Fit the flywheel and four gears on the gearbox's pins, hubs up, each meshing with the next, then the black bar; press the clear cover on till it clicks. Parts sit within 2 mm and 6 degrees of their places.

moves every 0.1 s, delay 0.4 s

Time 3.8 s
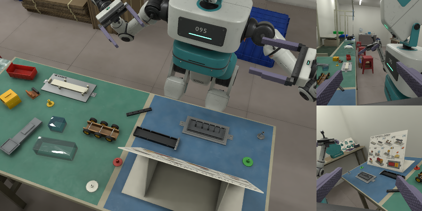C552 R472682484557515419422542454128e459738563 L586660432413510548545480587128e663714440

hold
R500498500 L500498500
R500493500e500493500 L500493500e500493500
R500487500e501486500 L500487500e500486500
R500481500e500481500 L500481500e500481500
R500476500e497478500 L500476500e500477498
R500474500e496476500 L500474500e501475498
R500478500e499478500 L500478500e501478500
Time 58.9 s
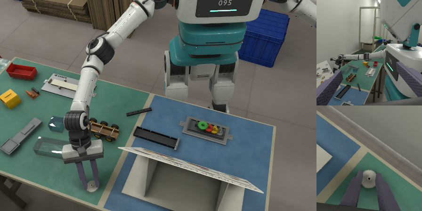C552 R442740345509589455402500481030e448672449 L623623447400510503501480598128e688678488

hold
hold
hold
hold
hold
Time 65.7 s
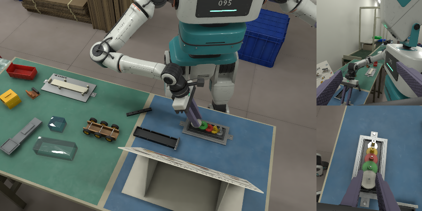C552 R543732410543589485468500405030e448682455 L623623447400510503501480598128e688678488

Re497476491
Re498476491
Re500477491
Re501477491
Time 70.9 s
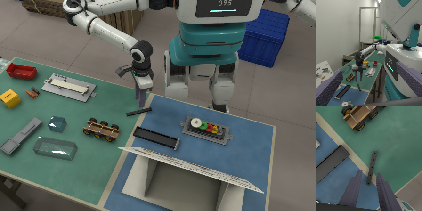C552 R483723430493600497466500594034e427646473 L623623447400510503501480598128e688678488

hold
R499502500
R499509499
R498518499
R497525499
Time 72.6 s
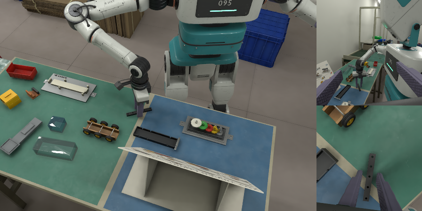C552 R481743430493600498471500596034e427650472 L623623447400510503501480598128e688678488

hold
hold
hold
hold
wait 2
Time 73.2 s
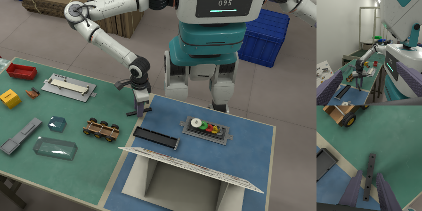C552 R481743430493600498470500595028e427650472 L623623447400510503501480598128e688678488

R500487500
R501473499
R505465497500495500500
R510464495500489501500
R514472492500485501500
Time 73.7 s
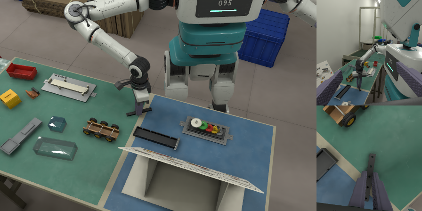C552 R481742430493600498470500595013e427650472 L623623447400510503501480598128e688678488

R517482490500483500500e506494482
R517490489500481500500e507495481
R517494489500481500500e509501481
R518498490500481500500e509502481
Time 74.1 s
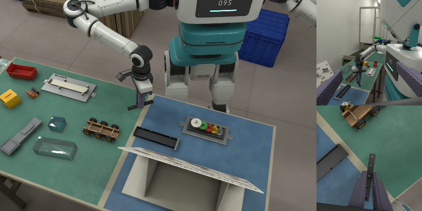C552 R484727428493600497460500592013e427647473 L623623447400510503501480598128e688678488

R519499490500481499500
R519499490500481499500
R519500490500482500500
R519501490500482500500
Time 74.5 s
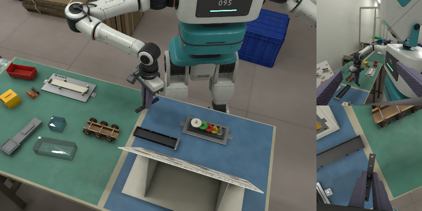C552 R491723424494600495436500577013e430646465 L623623447400509503501480598128e688678488

R518500490500481499500
R518500490499481499500
R519500490499481500500
R519500491500481500500
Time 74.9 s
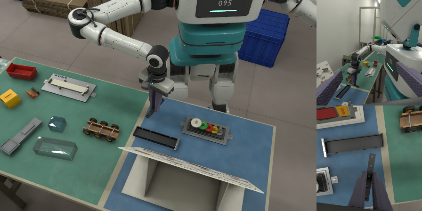C552 R500723420496600494417499555013e435647457 L623623447400510503501480598128e688678488

R519500491500482500500
R519500491500482500500
R519499491500481500500
R518499491500481499500e514498487
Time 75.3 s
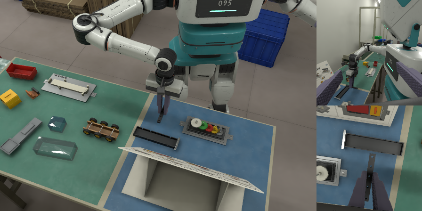C552 R508723415498600493404500529013e440648450 L623623447401510503501480598128e688678488

R518500492499481499500e513496488
R519501492499481500500e514497487
R519500491500482500500e516502487
R519500492500482500500e515500488
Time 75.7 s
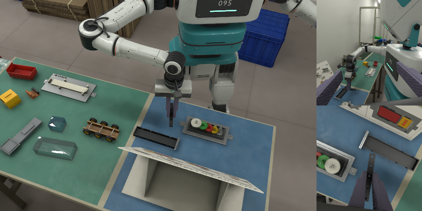C552 R516723411500600493400500501013e446648443 L623623447400510503501480598128e688678488

R518501493500481500500e514499489
R519501492500481499500e514501490
R519502492500481499500
R518502492499481500500
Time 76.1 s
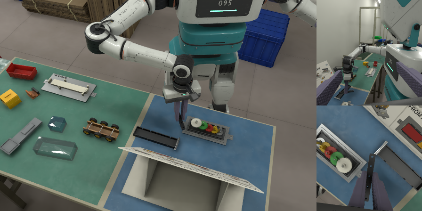C552 R525723408502600494404500473013e452647437 L623623447400510503501480598128e688678488

R518502492499481500500
R519503493500482500500
R518503493500482500500
R518502492500481500500
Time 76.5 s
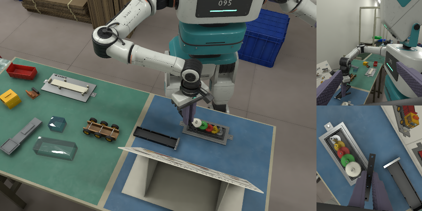C552 R533724404504600494416500446013e458647433 L623623447400510503501480598128e688678488

R518502493500481500500
R517502494500482500500
R516501494499483499500
R514501494499486499500
